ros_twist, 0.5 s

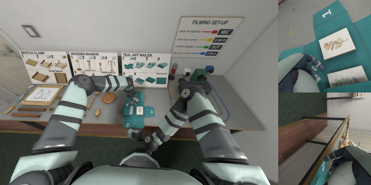R 322 52 17, 64 2 -77, -3 100 0, 50, tips 13 -3 105, 13 82 105, 5 36 63, -8 34 55. L 504 85 24, -27 42 -87, -46 74 49, 40, tips 12 -3 98, 13 -73 99, 5 -37 62, -8 -34 56. Base. Camera 127 4 665, 63 3 -78, 5 -100 0

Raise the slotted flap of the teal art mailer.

right_twist: {linear: {x: 0.000, y: 0.000, z: 0.000}, angular: {x: 0.00, y: 0.00, z: 0.00}}
right_gripper: {position: 0.049}
right_thumb: {thumb_x: 0.000, thumb_y: 0.000, thumb_z: 0.000}
right_index: {index_x: 0.000, index_y: 0.000, index_z: 0.000}
right_middle: {middle_x: 0.000, middle_y: 0.000, middle_z: 0.000}
right_ring: {ring_x: 0.000, ring_y: 0.000, ring_z: 0.000}
left_twist: {linear: {x: 0.000, y: 0.000, z: 0.003}, angular: {x: 0.00, y: 0.00, z: 0.00}}
left_gripper: {position: 0.050}
left_thumb: {thumb_x: 0.001, thumb_y: 0.003, thumb_z: 0.002}
left_index: {index_x: -0.002, index_y: -0.004, index_z: -0.002}
left_middle: {middle_x: 0.000, middle_y: 0.000, middle_z: 0.000}
left_ring: {ring_x: 0.000, ring_y: 0.000, ring_z: 0.000}
cmd_vel: {linear: {x: 0.000, y: 0.000}, angular: {z: 0.000}}
